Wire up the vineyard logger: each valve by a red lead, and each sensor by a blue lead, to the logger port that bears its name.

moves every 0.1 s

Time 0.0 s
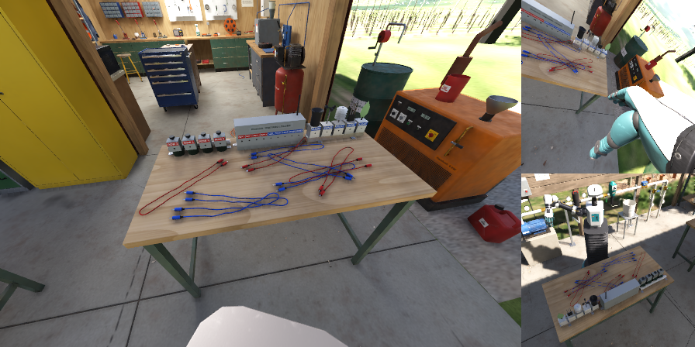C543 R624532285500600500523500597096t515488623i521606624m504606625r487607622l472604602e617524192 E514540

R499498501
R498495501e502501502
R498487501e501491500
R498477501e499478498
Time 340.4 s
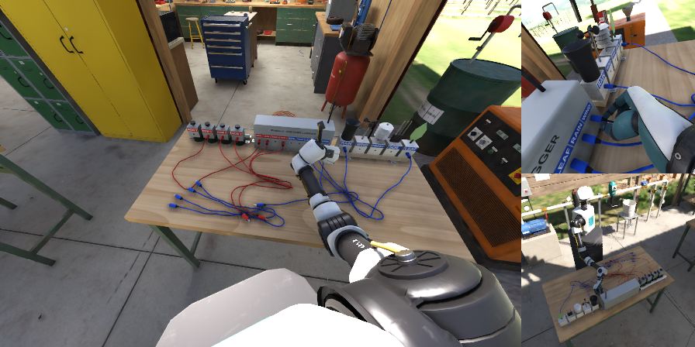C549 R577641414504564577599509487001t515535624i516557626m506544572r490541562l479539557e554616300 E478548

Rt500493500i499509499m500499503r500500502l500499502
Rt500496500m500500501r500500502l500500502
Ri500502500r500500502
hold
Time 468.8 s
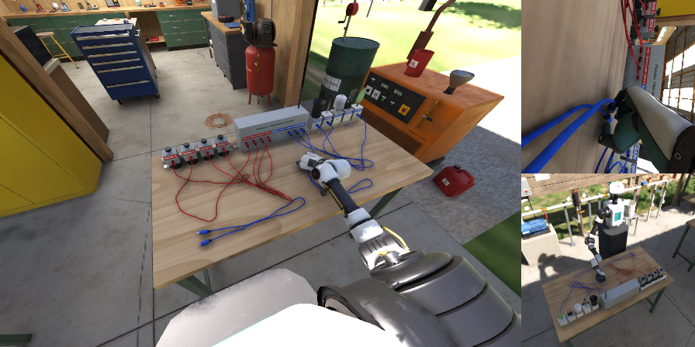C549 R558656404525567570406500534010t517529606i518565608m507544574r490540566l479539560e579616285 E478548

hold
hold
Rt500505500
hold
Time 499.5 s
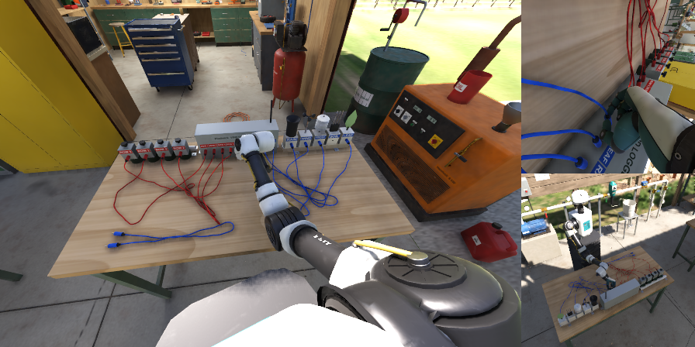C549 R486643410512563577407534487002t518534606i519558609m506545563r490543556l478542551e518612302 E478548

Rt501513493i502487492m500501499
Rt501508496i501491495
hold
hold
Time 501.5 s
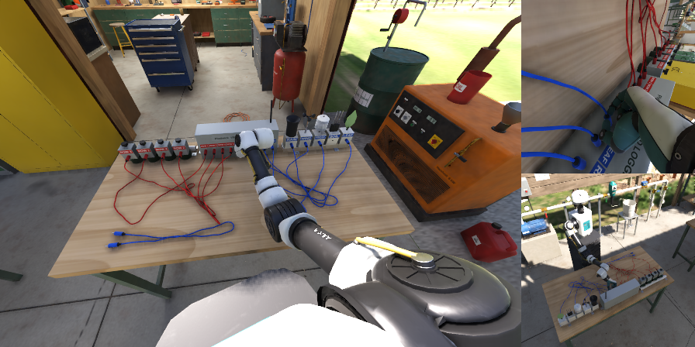C549 R485643414512565575407534486003t519534607i518558608m506545563r490543556l478542551e518608307 E478548

R500496507t502525484
R501496509i506477482
R501497509
R501497510
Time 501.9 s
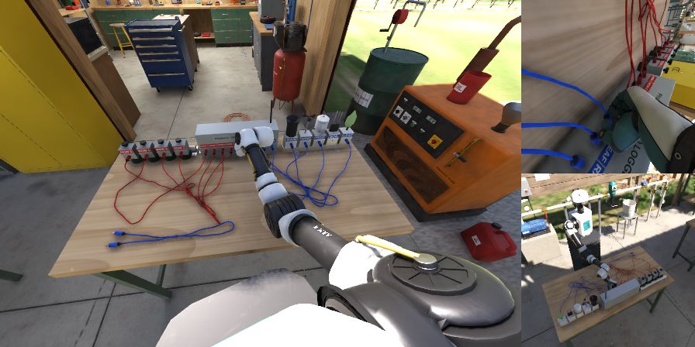C549 R485643416512565575407534486002t520534607i518558607m506545563r490543556l478542551e518606309 E478548

R501497512
R501496514t501525483i505477485
R501496514
R501498510500501499500
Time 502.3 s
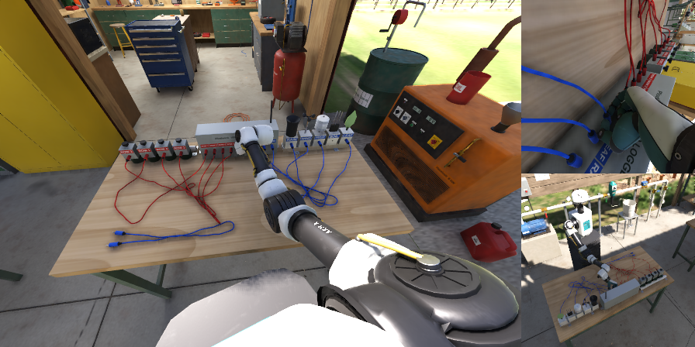C549 R485643418512565575407534486002t521534607i519558607m506545563r490543556l478542551e517604312 E478548

hold
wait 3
R502498509
hold
R502498508
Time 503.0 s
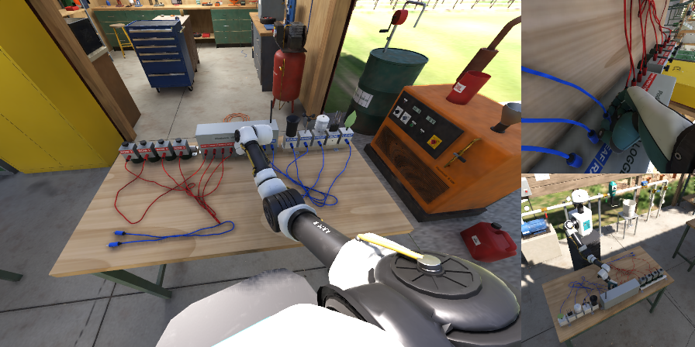C549 R484643418513565575407534486002t521534607i519558607m506545563r490543556l478542551e517603312 E478548

R501498503
R500499498
R500499497
R500499497t500520487i504482488
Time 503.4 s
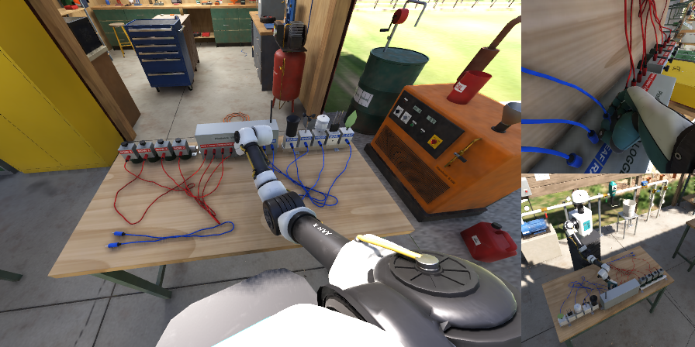C549 R484643417513565575407534487002t521534607i518557608m506545563r490543556l478542551e517605309 E478548

Rt500507496i501493496
Rt500499500i500501500
Rt501496501i500503500
Rt501494501i500505500
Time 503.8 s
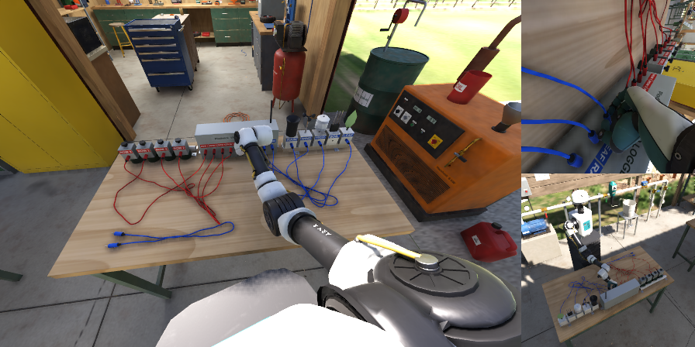C549 R485643416513565575407534487004t521532607i518559608m506545563r490543556l478542551e517605309 E478548

hold
Rt499499499i500504499m500499503r500499502l500499501
Rt497501499m500500506r501497503l501497503
R499496497i499501500m500499507r500498506l501498505
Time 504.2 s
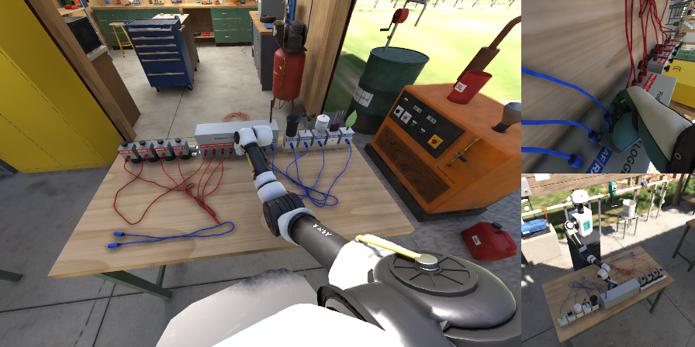C549 R485643416513565575407534487010t520529607i518564607m506544566r490542557l478540552e517605309 E478548

R498489492m500500506r500499504
R497480487t499501499m500500505l500500502
R496472481r500500502l500500502
R496469480m500500502r500500502
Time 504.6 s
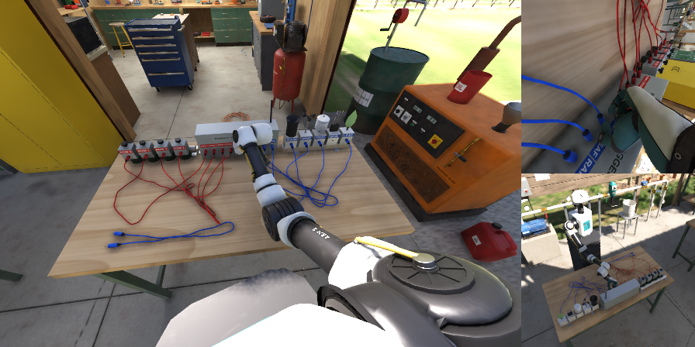C549 R484637412513565575407534487009t518530606i518564608m506544573r490541562l478539556e516608306 E478548

R497478485t499500500r500500502
R499489493m500500501r500500502l501500502
Rr500500502
Rr500500502
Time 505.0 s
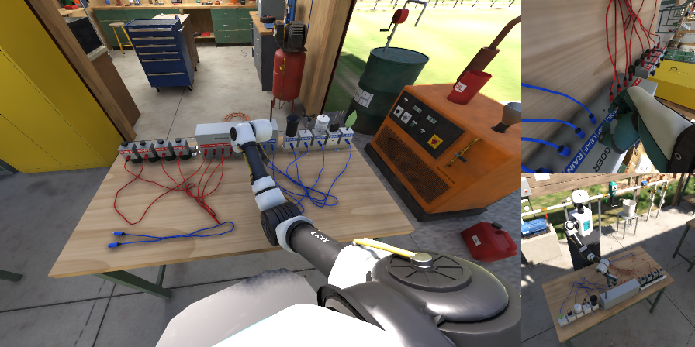C549 R483632409513565575407534487009t517530606i518564608m506544574r490541564l479539558e515609304 E478548

Rr500500502l500500501
Rt500499502i500501502
Rt500493509i498509510
Rt501480517i497525517
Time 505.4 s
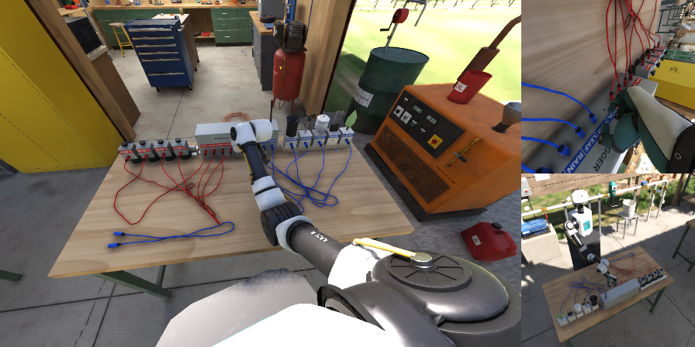C549 R483632409513565575407534487016t517526612i516570615m506544574r490540566l479539559e515609304 E478548

Rt501467515i498533513
Rt500468508i500527505
Rt498479501i501516499
Rt497490498i501507498
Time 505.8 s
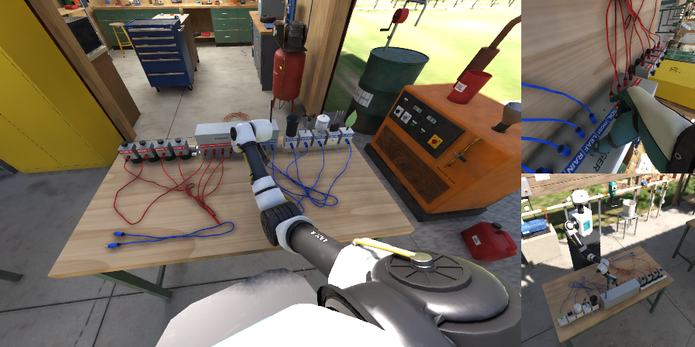C549 R483632409513565575407534487068t517491624i515604624m506544574r490541566l479539559e515609304 E478548

Ri500503499
hold
Rt499505501i499497501
R500494494t500518502i500488501
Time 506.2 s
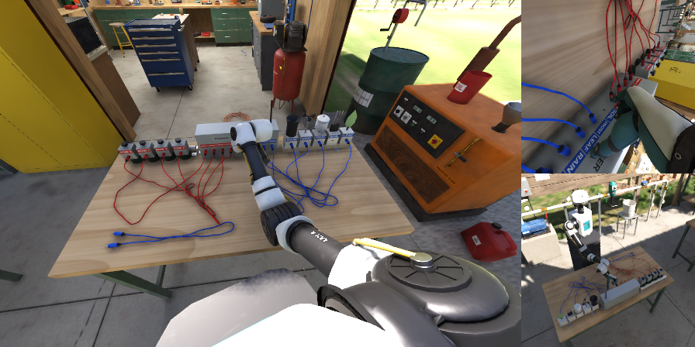C549 R483632409513565575407534487066t515491623i515601625m506544574r490541566l479539559e515609304 E478548

R500489488
R501484481t500513500i500490499
R502482478t500510499i500491499
R501485483t500512500i500489500
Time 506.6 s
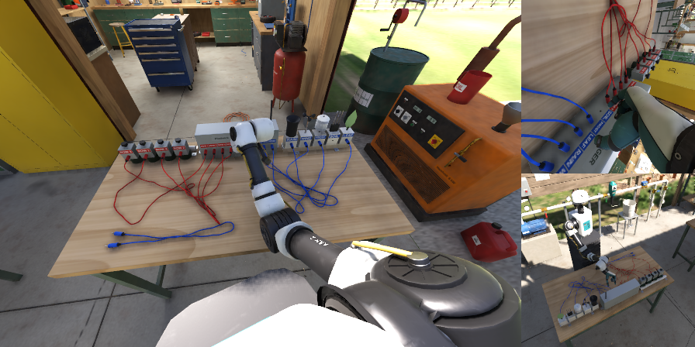C549 R484626403513564575407534487040t515510624i515586625m506544574r490541566l479539559e515612301 E478548

Rt500513500i500487500
R500497498t500511500i500488500
Rt500509500i500488500
Rt500508500i500489500
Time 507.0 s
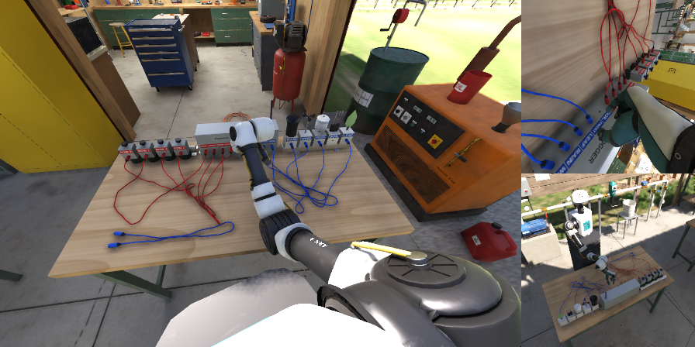C549 R484626402513565575407534487019t515523624i515570626m506544574r490541566l479539559e515612300 E478548

Rt500507500i500495500 B500501501
Rt500503500i500496500 B501505508
Rt500500499 B504514520
Rt500506498i501491498m500500499r500500499l500500499 B507525536
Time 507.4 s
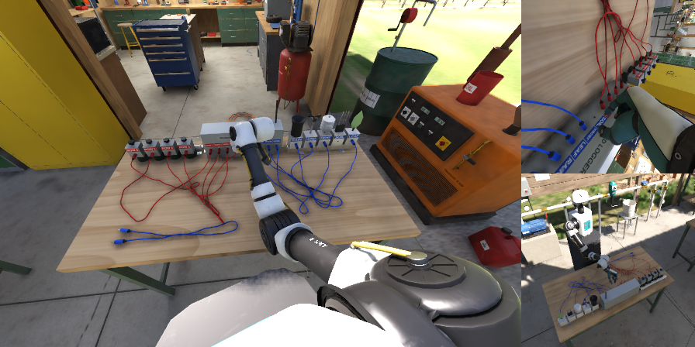C549 R483625402513565575407534487012t515527624i515565626m506544574r490541566l478539559e514612300 E478548

Rt499500500i500499500m499500500r500499500l501500500 B509536550
Rt501507499i501493498m500500499r500500499l500500499 B510544562
Rt501512497i501489496m500500497r500500497l501500498 B511550569
Rt500499501i499503501m500500501r500500501l500500501 B512553575
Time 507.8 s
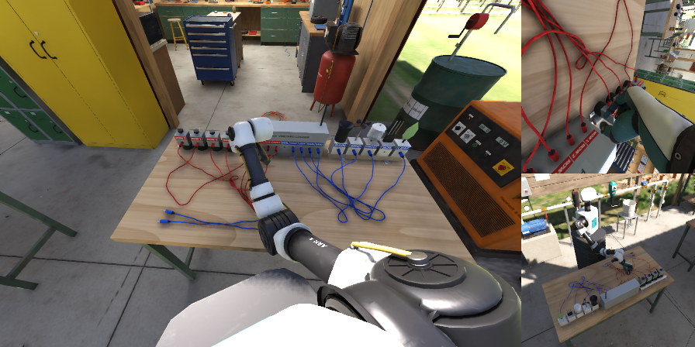C549 R483626401513565575407535487000t516537622i517554622m506544572r490540564l479539558e518612299 E478548

Rr500500501 B512554577
Rm500500502 B512553576
B511549570
Ri500501500 B510544562
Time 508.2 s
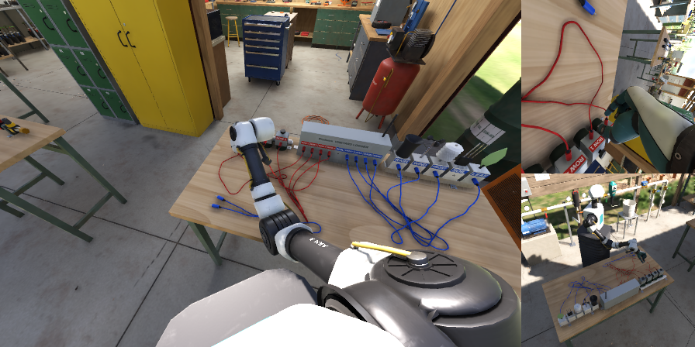C549 R485626401513565575407535487009t515529625i515564626m506544574r490540566l479539560e519612299 E478548

B508535551
B506526538
B504515522
hold
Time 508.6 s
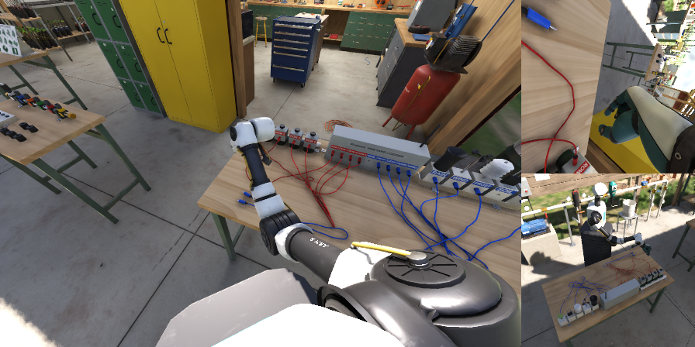C549 R485625402514564575407535487010t515529625i515564626m506544574r490540566l479539560e517612300 E478548

hold
hold
hold
hold
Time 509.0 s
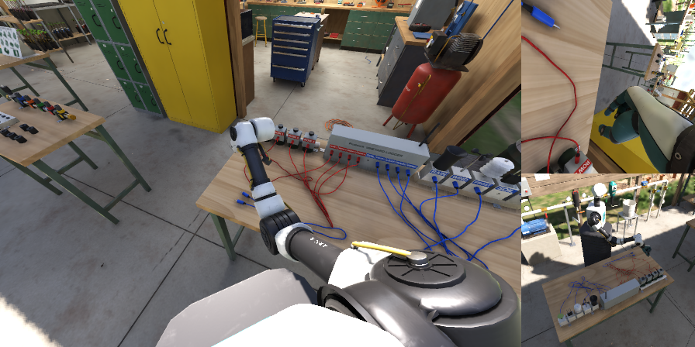C549 R484626402513565575407534487010t515529625i515564626m506544574r490540566l479539560e514612300 E478548

R496498498
hold
hold
hold
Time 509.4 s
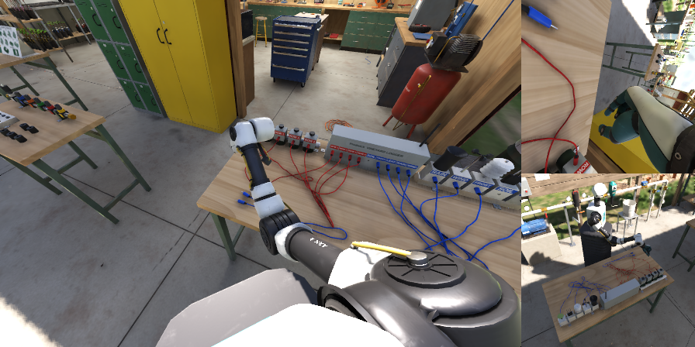C549 R484626402513565575407534487010t515529625i515564626m506544574r490540566l479539560e515612300 E478548

R502500487500497501500
R503503475500494502500
R506507460499489503500
R509508452498486504500
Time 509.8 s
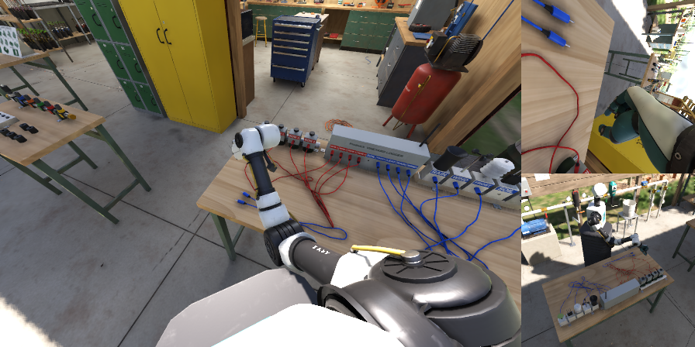C549 R486628392504565576408532478010t515529625i515564626m506544574r490540566l479539560e518617295 E478548

R511509447497482506500
R511509447497479507500
R511509451496476507500
R510509453496475507500
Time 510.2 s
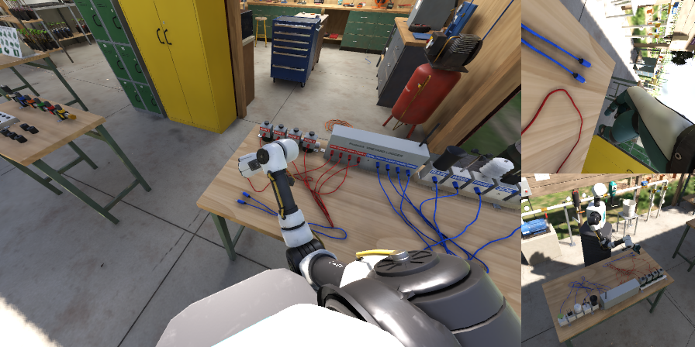C549 R489631373478568570415523452010t515529625i515564626m506544574r490540566l479539560e533626286 E478548

R510508456495475507500
R509508458494474507500
R508508461493473506500
R507508463492472506500
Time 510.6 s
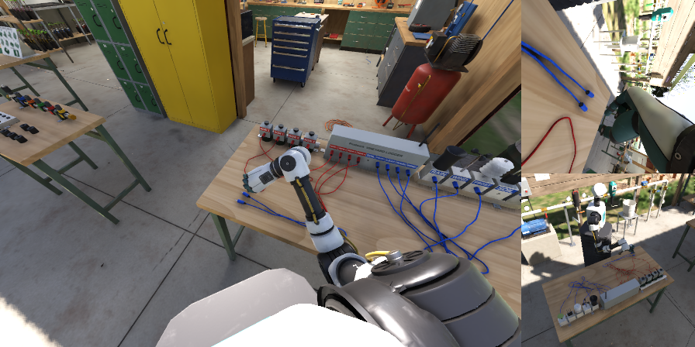C549 R492635357451569553435512425010t515529625i515564626m506544574r490540566l479539560e554626283 E478548

R506510467492473506500
R503513472492474506500
R498517480494480504500
R494519489496486502500
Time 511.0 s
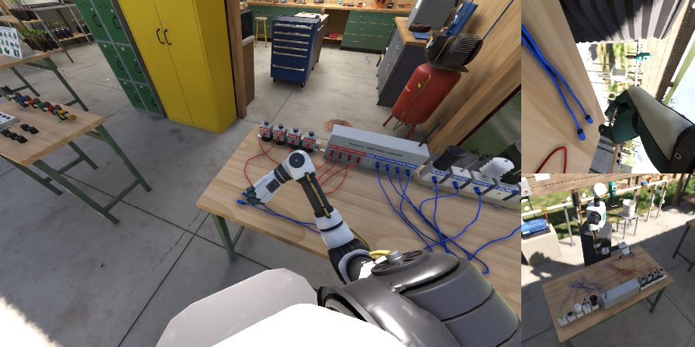C549 R492641346434569530460501409010t515529625i515564626m506544574r490540566l479539560e561624285 E478548

R493513495
hold
R499500499
R500499499500500500500
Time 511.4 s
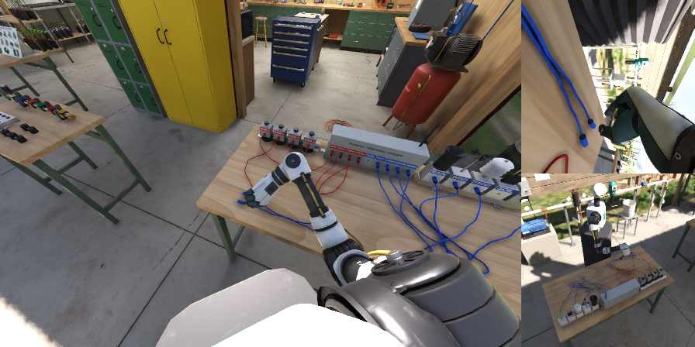C549 R491644345433569527463500407010t515529625i515564626m506544574r490540566l479539560e557625285 E478548

R500499499
R496502500
R490507503
R484512505500499500500
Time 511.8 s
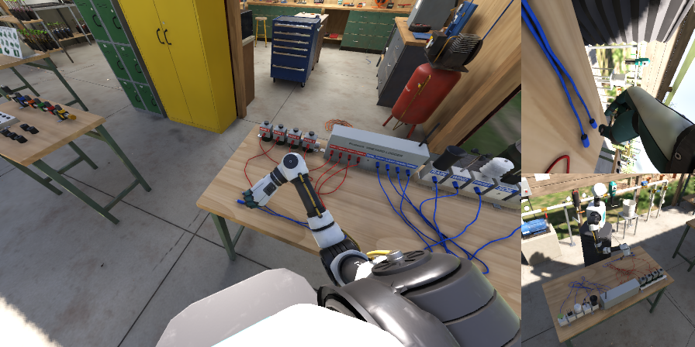C549 R489646346433569527463500407010t515529625i515564626m506544574r490540566l479539560e555625285 E478548

R482514506
R484515504
R490515502
R495512501
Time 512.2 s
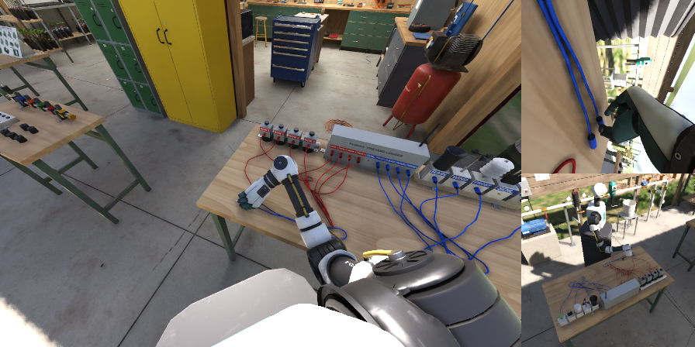C549 R484652348433569526464500407010t515529625i515564626m506544574r490540566l479539560e547626285 E478548

R499508500
R499505500
R500502499
hold
Rt500506500i500495500
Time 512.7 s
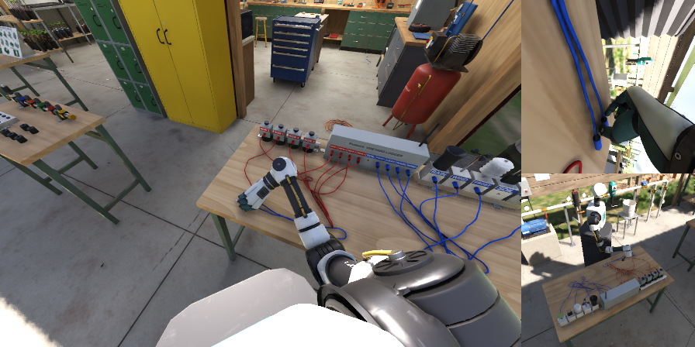C549 R484654348433569526464500407010t515529625i515564626m506544574r490540566l479539560e546626285 E478548

hold
Rt501506500i501494500
Rt500506500i501492500
Rt500501499i501492499
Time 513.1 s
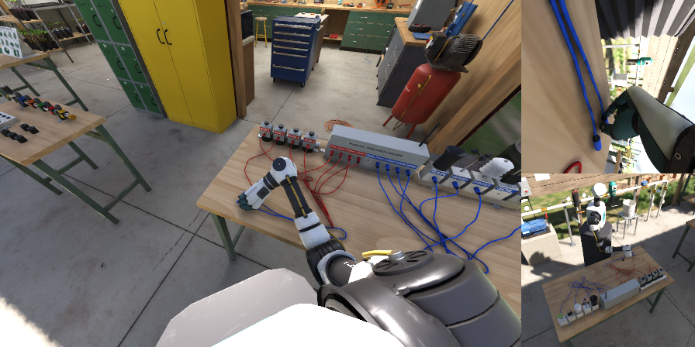C549 R484654348433569526464500407003t515535625i515561627m506544574r490540566l479539560e546626285 E478548

Rt501506498i502492497l500500499
Rt502513495i503486494m500500497r500500497l501500497
Rt502519493i503483492
Ri503483493m500500497r500500497
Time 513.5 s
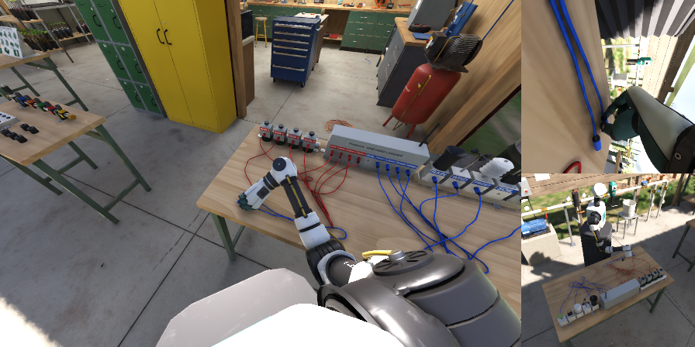C549 R484654348433569526464500407001t515536624i516559626m506544572r490540564l479539558e546626285 E478548

Rt502517494m500500497r500500497l501500497
Rt502514495i503484494m500500497
R500499500t502516495i503483494m500500497r500500497
R500497500m500500497r500500497l500500498
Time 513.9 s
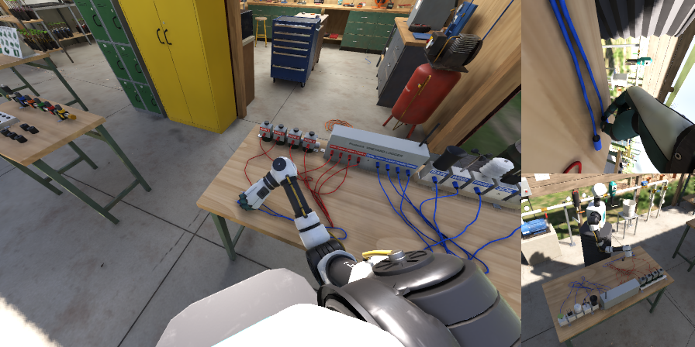C549 R484654348433569526464500407001t515536624i516559626m506544569r490540561l479539555e546626285 E478548

R500493500m500500497l500500498
R499488499t502513496i502485495m500500497r500501497l500501498
R499481499t502509498i501490497m500500497l500501498
R499474499t501507498i500492497
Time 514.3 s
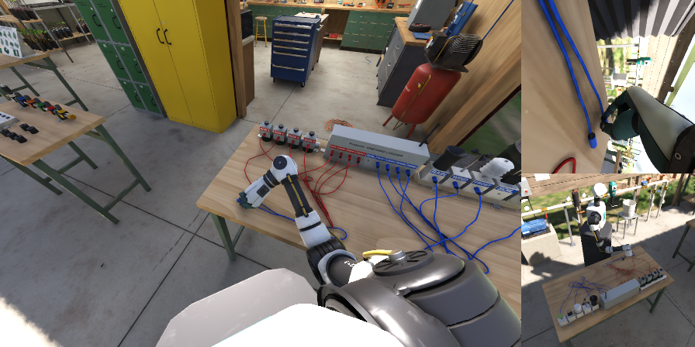C549 R484650348433569526464500407001t515536625i516559626m507544565r490541557l479540552e547626286 E478548

R499467499m500501498r499502499l500501499
R499465498t501508497m500501499
R499475499i501492498l500501500
R500488499
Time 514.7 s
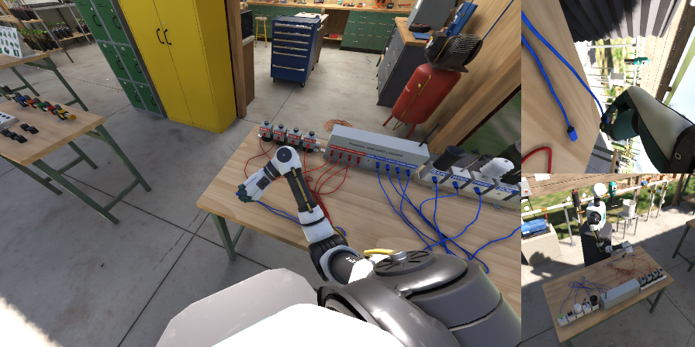C549 R484639348433569526464500407002t515535624i516559626m507545563r490542557l478541551e548624288 E478548

R499497499
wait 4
R499499499
hold
hold
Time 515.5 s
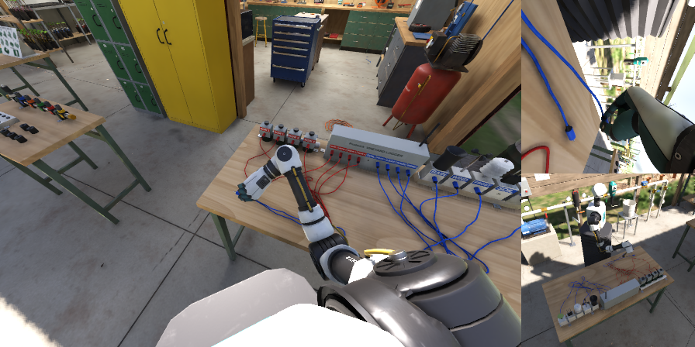C549 R484639348433569526464500407002t515535624i516559626m507545563r490542557l478541551e548624289 E478548

R499499499
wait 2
B499499500
B495495500
B488489500
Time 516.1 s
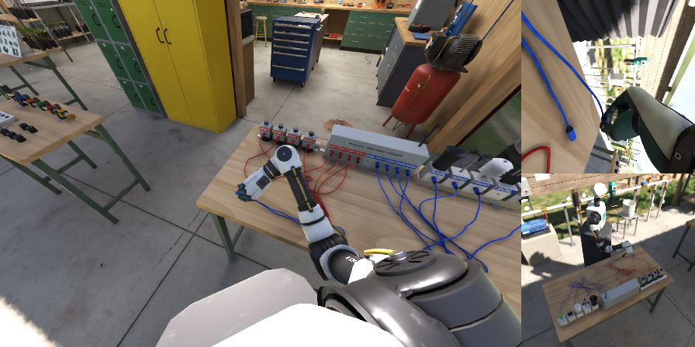C549 R484639348433570526464500407002t515535624i516559626m507545563r490542557l478541551e549624288 E478548

B482482500
B477477500
B472472500
B469470500
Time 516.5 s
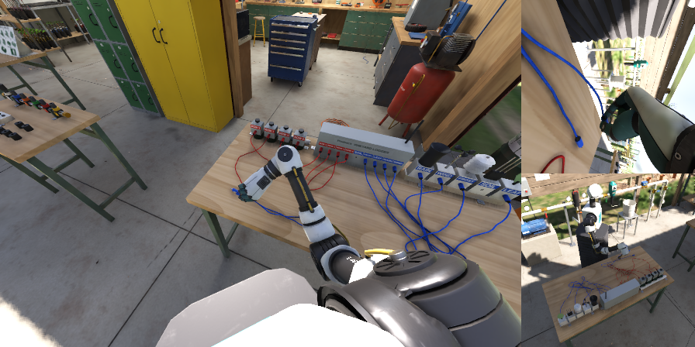C549 R484639348433569526464500407002t515535624i516559626m507545563r490542557l478541551e547624289 E478548

B467468500
B467468500
B466467500
B468468500
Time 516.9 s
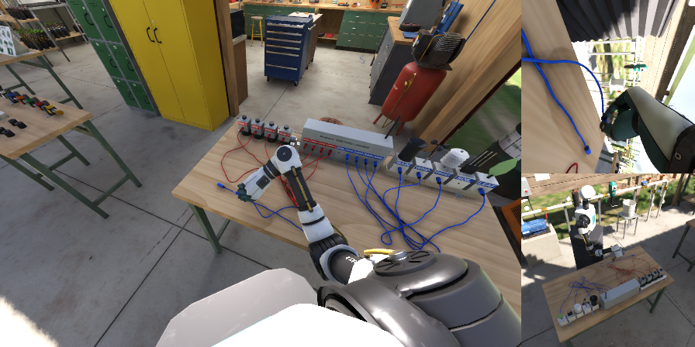C549 R484639348433569526464500407002t515535624i516560626m507545563r490542557l478541551e546624290 E478548

B471472500
B476476500
B481481500
B486486500
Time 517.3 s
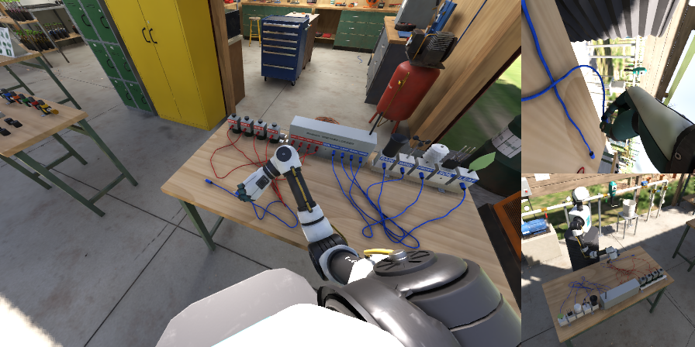C549 R483638348433569526464500407002t515535624i516560626m507545563r490542557l478541551e546625289 E478548

B492493500
hold
hold
hold
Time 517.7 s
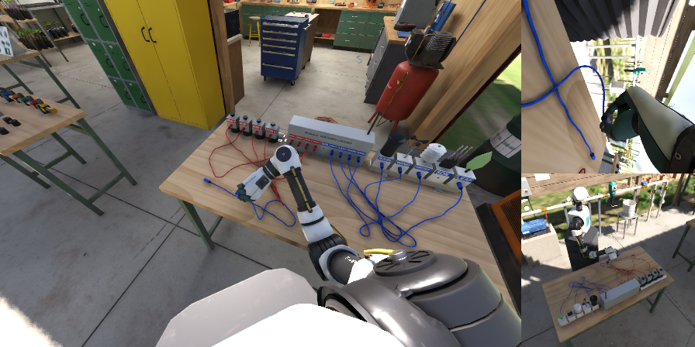C549 R483639348433569526464500407002t515535624i516560626m507545563r490542557l478541551e548625289 E478548

hold
hold
hold
hold
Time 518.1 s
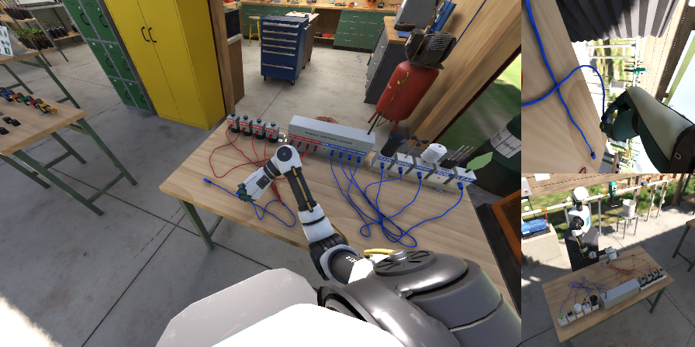C549 R484639348433569526464500407002t515535624i516560626m507545563r490542557l478541551e548624289 E478548

hold
hold
R511499506500502500500
R524499513500505500500t500507498i501490497m500500501
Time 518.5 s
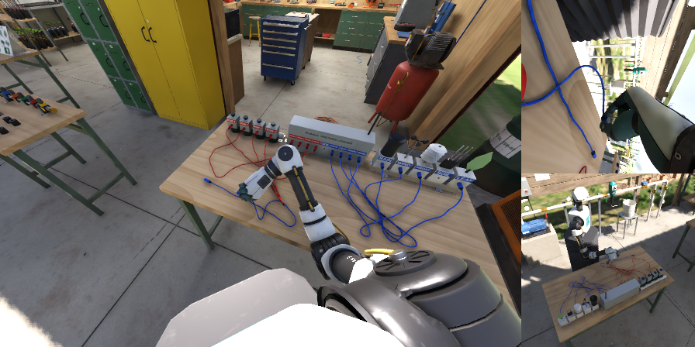C549 R486639349433569527462500407002t515535624i516560626m507545563r490542557l478541551e550624289 E478548

R540499522500510500500
R548498526500513500500
R554498529501517500500
R555499529501519500500
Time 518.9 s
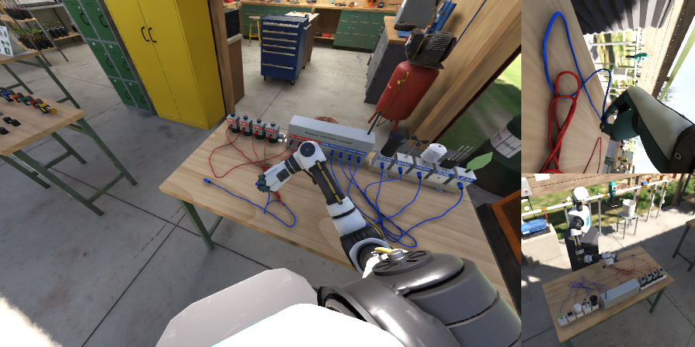C549 R502639359438569537449500414002t515535624i516559626m507545564r490542557l478541551e569618291 E478548

R555499529501521500500
R553498529500522500500
R551498529500524501500
R550499528501525501500
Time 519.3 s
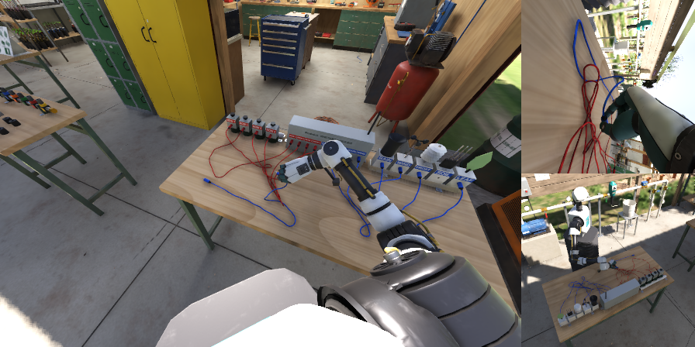C549 R525639373453569555424499435002t515535624i516559626m507545564r490542557l478541551e588607290 E478548

R549499527501526500500t501508498i502490497
R547499527501527500500t501510497i502489496m500500499
R544498526501528500500t501509498i502490497
R543498526501529500500t501511497i502489496r500501499
